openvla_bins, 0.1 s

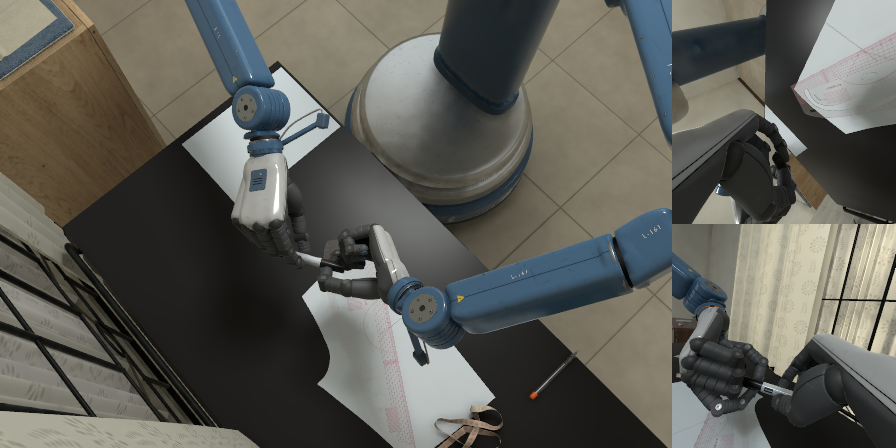R -66 57 1262, 36 76 53, -30 64 -71, 0, tips 22 52 176, 23 83 178, 9 62 91, -14 59 81, -31 59 73. L -26 76 1263, -92 -3 39, -31 66 -68, 2, tips 22 -49 153, 31 -80 156, 9 -64 89, -14 -61 79, -31 -59 72. Camera 1394, -2 -32 -95

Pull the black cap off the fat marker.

128 128 128 128 128 128 0 128 128 128 128 128 128 128 128 128 128 129 127 128 128 128 131 129 128 128 128 128 0 129 126 127 129 129 127 128 128 128 128 128 128 128 128 128
